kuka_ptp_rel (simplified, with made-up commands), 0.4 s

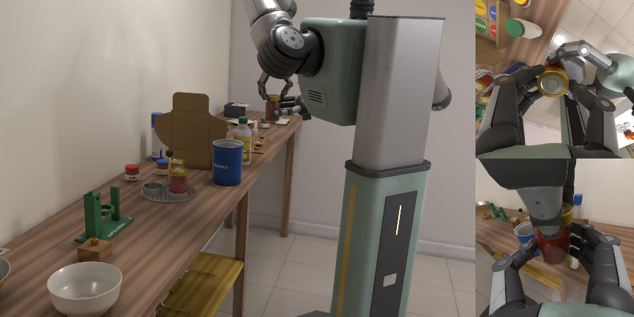R joints 27 58 -52 128 -19 2 143, 453 -5 224, 32 92 -20, 94 -33 1, 47, tips 0 -34 145, 23 30 146, 0 30 146, -23 30 146. L joints 137 5 -124 108 -49 36 -99, 454 0 280, -1 2 -100, -35 -93 -1, 46, tips 0 29 144, 23 -24 146, 0 -34 147, -23 -25 146. Torso joints 691. Base. Camera -1039 995 590, 83 -48 -29, -49 -87 4

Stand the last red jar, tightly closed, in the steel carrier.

R: GRIP(32.1)
L: GRIP(31.1)
SET_base({forward -62.0, left 67.4, turn_left 0.00})
